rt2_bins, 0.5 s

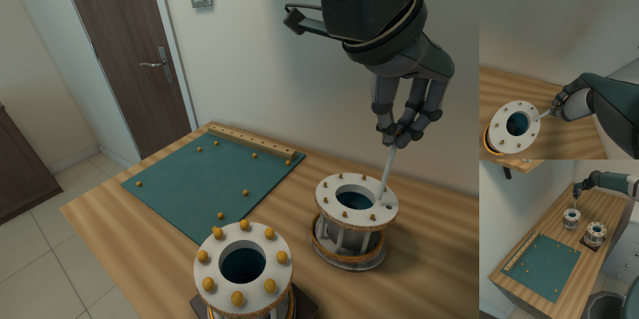R 717 -252 246, 4 1 -100, 91 -41 3, 0, tips 15 41 124, 21 59 126, 4 48 125. Base. Camera 403 -362 425, 44 70 -57, 79 -61 -13

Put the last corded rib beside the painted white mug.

0 132 117 118 128 129 124 255 128 128 128 128 128 128 128 128 128 128 128 128
